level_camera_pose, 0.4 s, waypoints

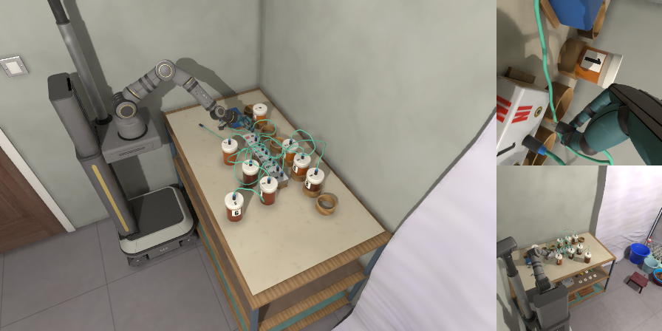R 28 1083 1290, 74 56 -37, 41 5 91, 5, tips 13 24 105, 14 45 106, 5 38 53. Base. Camera 1187, 0 73 68, 100 0 0
R507771573574556463541505591005t500500500i500500500m500500500 B500500500

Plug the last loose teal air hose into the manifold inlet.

R507773573577554466542499591000t502516495i502489496m500499500
